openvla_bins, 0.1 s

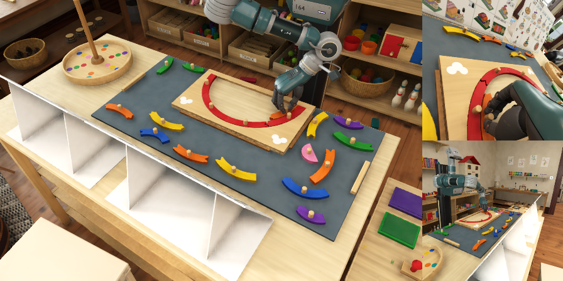R 238 -104 1086, 5 69 72, -98 17 -10, 6, tips 15 35 124, 23 56 126, 7 56 125, -10 40 63, -22 39 57. Base. Camera 780, -6 -68 -73

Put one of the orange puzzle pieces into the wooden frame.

128 128 128 128 127 127 0 128 128 128 128 128 128 128 128 128 128 128 128 128 128 128 128 128 128
